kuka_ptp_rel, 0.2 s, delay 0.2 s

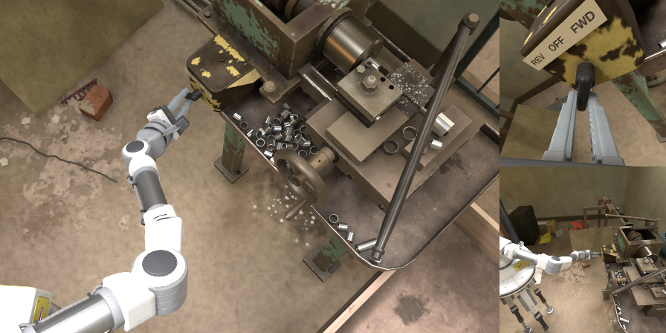R joints -30 111 64 79 -12 -42 157, 256 679 835, 29 87 -40, 50 -50 -71, 14. Torso joints 425. Camera 438 98 1895, -1 36 -93, 100 6 1

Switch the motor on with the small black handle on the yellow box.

PTP_REL {A1 0.10, A2 0.11, A3 0.09, A4 -0.04, A5 -0.28, A6 0.22, A7 0.36}
GRIP(0.2)
